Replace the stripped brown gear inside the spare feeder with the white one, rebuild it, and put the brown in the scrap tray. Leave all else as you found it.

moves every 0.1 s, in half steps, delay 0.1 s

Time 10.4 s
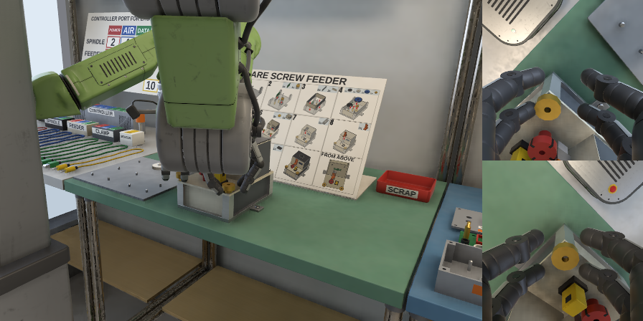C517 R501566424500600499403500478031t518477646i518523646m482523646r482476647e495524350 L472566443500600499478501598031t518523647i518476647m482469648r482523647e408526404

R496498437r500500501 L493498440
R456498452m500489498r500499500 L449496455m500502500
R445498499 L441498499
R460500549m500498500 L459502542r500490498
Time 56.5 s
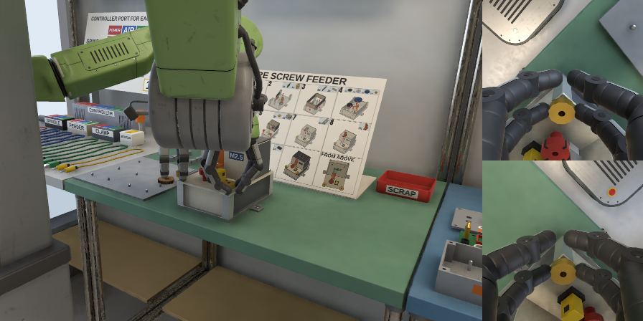C517 R500566420500600500403500478005t518488644i518509643m482519646r482482646e495516344 L470566439501600500478501597003t518511644i518492643m482482646r482518646e404517402

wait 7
Rt500499500i500501500m500490496r500509497 Lt500501501i500499501m500510497r500491497
R501496498t500495501i500506501m500496498r500504498 L502498501t500505501i500494502m500504498r500496498
Rt500491502i500512503m500502500r500497500 L518498504t500510502i500487503m500498500r500503500
R499498502t500490502i500513503m500505500r500495500 L531500509501500503500t500511502i500486503m500495500r500505500
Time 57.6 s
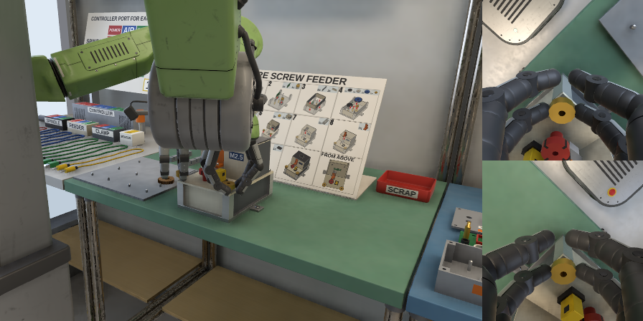C517 R500565420500600500403500478011t518485644i518512644m482519646r482481646e495516344 L470566439500600499478501597008t518513645i518489644m482481646r482518646e404517402

R496498518500498500500t500493502r500495501 L522500521t500508502r500506501
R491500531 L498500527r500504501
R477500521 L463498514
R467500496 L438498489
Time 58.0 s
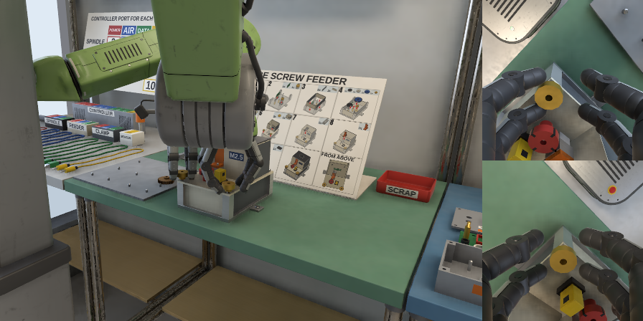C517 R498566424500600499403500477030t518476647i518523646m482524646r482476647e495516348 L472566443500600499478500597030t518523647i518477646m482472647r482524647e407517404

R481498459 L452502456
R505498436 L490500441m500511499
R537502454r500505498 L536500460
R558500494r500511498 L563498498m500502500
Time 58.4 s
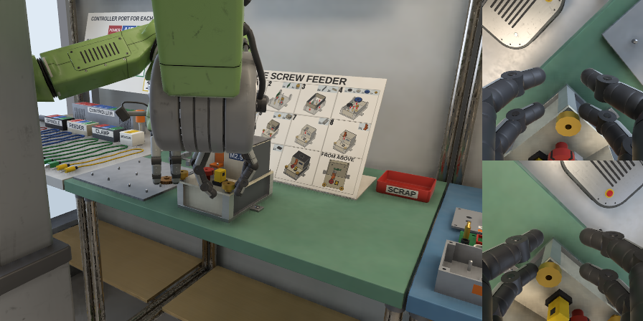C517 R497565416500600500403500477031t518476647i518523646m482524646r482470648e495516341 L467566435499600500478500597030t518523647i518477646m482476647r482525647e400517401

R540500541r500504499 L547498539498500499500r500494499
R504502563 L507500560m500499500r500488498
R465500547m500496500 L462500539r500495499
R443498504m500490499 L436500499r500499500e451488466
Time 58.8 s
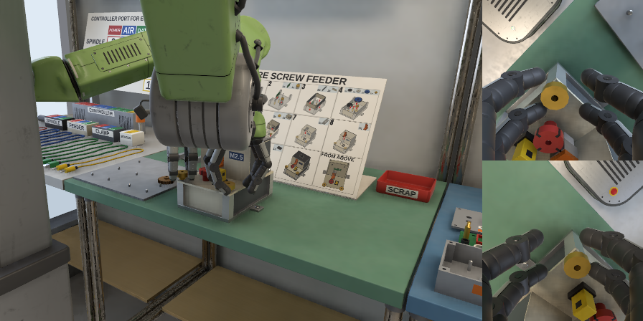C517 R501566424500600499403499477031t518476647i518523646m482527647r482477646e495516349 L472566443500600499477501597030t518523647i518477646m482472648r482523647e407517404

R457498456m500496500r500499500 L452502458r500501500e447488471
R494498431m500499500 L489500438m500512498
R535500453 L535498458m500506499
R557500496r500510498 L562498500m500502500
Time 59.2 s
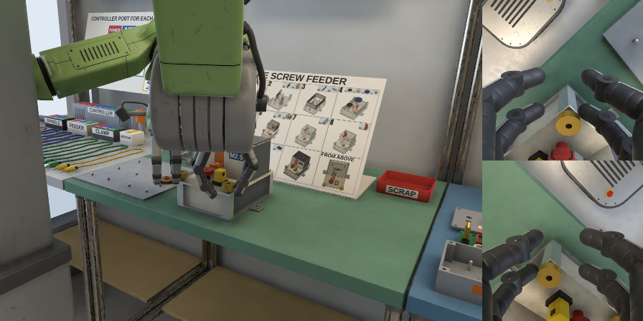C517 R497565416500600500403500477031t518476647i518523646m482523647r482471647e496515341 L467566435500600500477500597030t518523647i518477646m482476647r482525647e400516401

R541502543r500504500 L548498542
R505502566 L511502562m500499500r500488498
R466498545 L464502540r500495499
R441498503m500490498 L436500499r500499500
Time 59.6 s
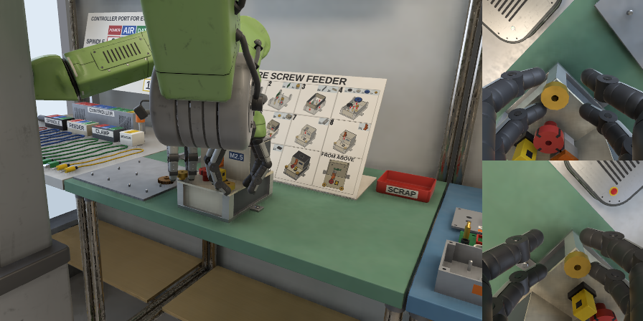C517 R502565424500600500403500477031t518476647i518523646m482529648r482477647e495516348 L473566443499600500477500597030t518523647i518477646m482477647r482524647e408517405

R457498456m500496499 L450500458
R493496433m500499500r500499500 L487498437m500512498
R535500453r500503499 L534498460m500506499
R558502494r500510497 L564500501m500502500
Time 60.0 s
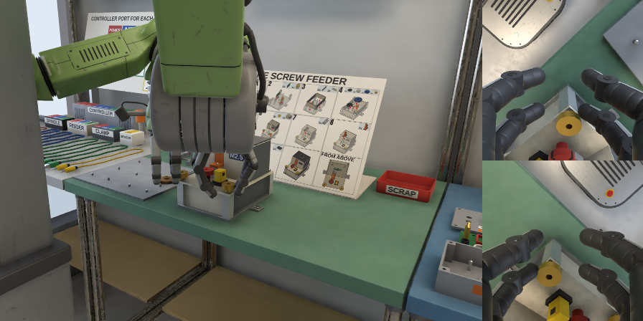C517 R497565416500600500403500477031t518476647i518523646m482523647r482470648e496516342 L467566435500600500477500597030t518523647i518477646m482476647r482525647e400516401

R541502543r500504499 L551500541
R505502566 L510500559m500499500r500489498
R465498547 L461500541r500495499
R441498503m500490498 L435500501r500499500
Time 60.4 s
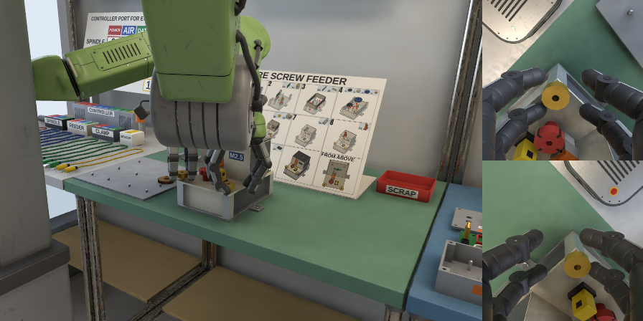C517 R501566424500600499403499477031t518476647i518523646m482526647r482477646e495516349 L472566443500600499477501597030t518523647i518477646m482472647r482523647e407517404

R457498456m500496499 L452502458
R493496433m500499499 L489498438m500512498
R535502453m500501500r500503499 L536498460m500506499
R558502494m500501500r500510498 L562500500m500502500
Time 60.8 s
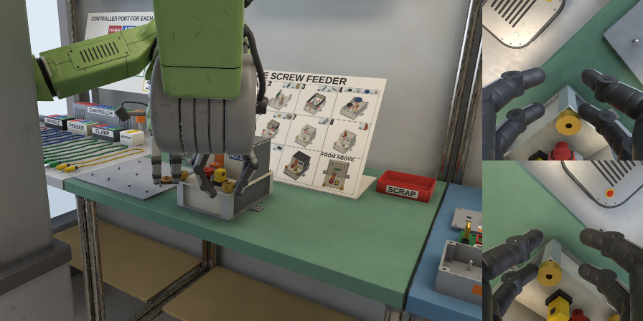C517 R499565415500600500403500477031t518476647i518523646m482523646r482473647e495516340 L468566435499600501477499597030t518523647i518477646m482477646r482529648e401517402

R542502541r500504499 L547500539
R506502564r500501500 L510502559m500499500r500489497
R465498547e509500538 L464500540r500495499
R440498505m500490499e507498498 L438498500r500499500
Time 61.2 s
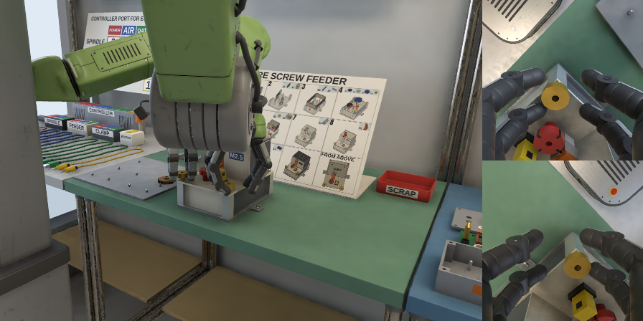C517 R501566424500600499403499477031t518476647i518523646m482527647r482477646e495516349 L472566443500600499477501597030t518523647i518477646m482473647r482523646e407517404

R457498456m500496499e502496454 L452500458
R494498431m500499500e497494435 L486500439m500511498
R535500453e490492460 L534500460
R557502496r500510498 L562500500m500502500
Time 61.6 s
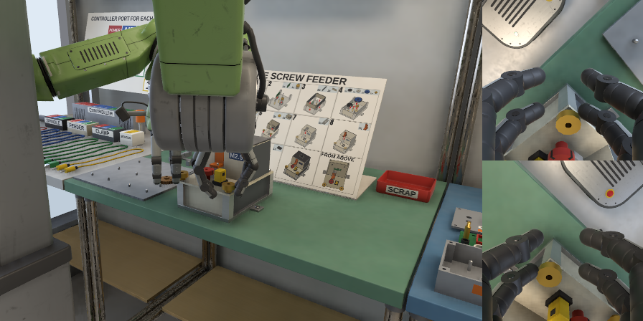C517 R499565415500600500403500477031t518476647i518523646m482523646r482473647e495515340 L468566435499600501477499597030t518523647i518477646m482477646r482529648e401517402

R541502543r500504499 L549498540
R505502566r500501500 L510502559r500489498
R466498545 L464502540m500499500r500496499
R441498503m500490498 L436500499
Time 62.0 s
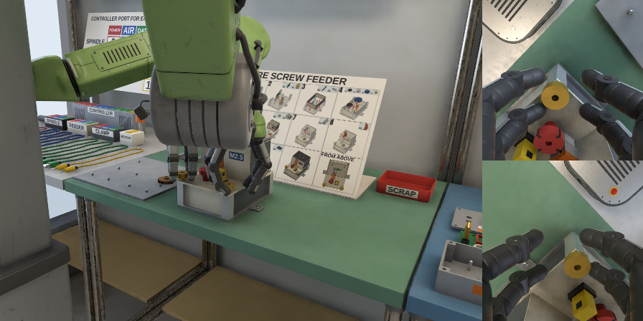C517 R502566424500600500403500477031t518476647i518523646m482529648r482477646e495516347 L473566443499600500477500597030t518523647i518477646m482477647r482524647e408517405

R457498456m500496499 L450500458m500504499
R493496433m500499500 L487498437m500512498
R535500453 L536498460m500506499
R558502494r500510498 L564500501m500501500
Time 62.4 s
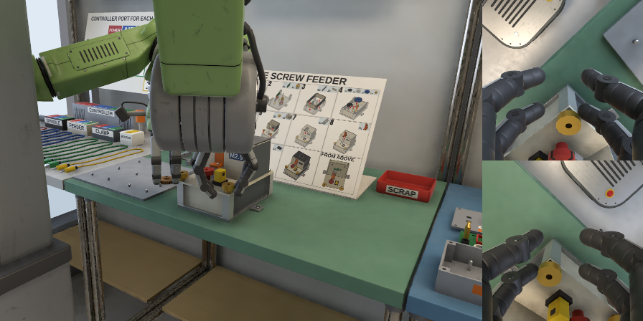C517 R497565416500600500403500477031t518476647i518523646m482523646r482471648e496516341 L467566435500600500477500597030t518523647i518477646m482476646r482524647e400516401

R541502543r500504499 L549498540
R505502566r500501500 L510500559r500489498
R466498545 L464500540r500496499
R441498503m500490498 L436500499r500499500
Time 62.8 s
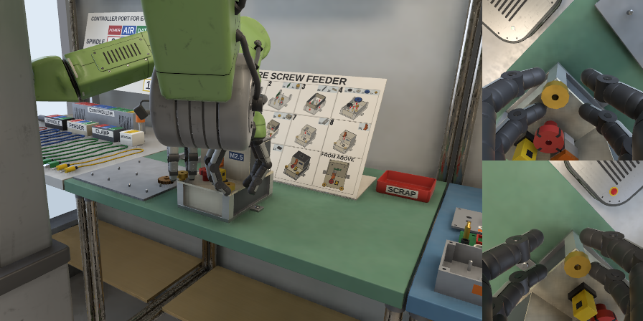C517 R501566424500600499403499477031t518476647i518523646m482527647r482477647e495516349 L472566443500600499477501597030t518523647i518477646m482473647r482523646e407517404

R457498456m500496499 L450502458e447490471
R493496433m500499500 L487500437m500512498e467494492
R535500453 L536498460m500506499e514504518
R559502490r500510498 L564500494m500502500e551508530
